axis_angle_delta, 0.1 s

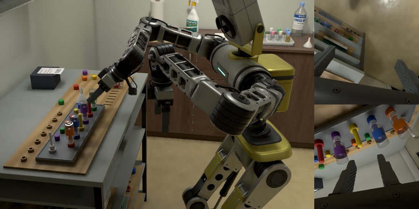R 565 -61 1036, 69 -10 -71, 33 93 18, 40. L 362 179 1061, 0 0 -100, 0 100 0, 110. Base. Camera 556 1155 1607, -16 -88 -45, -98 18 1

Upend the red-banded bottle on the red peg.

right position: -1.5 -5.3 -1.0; rotation: 0.66 -0.11 -0.74 21.5
left position: 0.0 0.0 0.0; rotation: 0.99 -0.15 -0.07 0.1
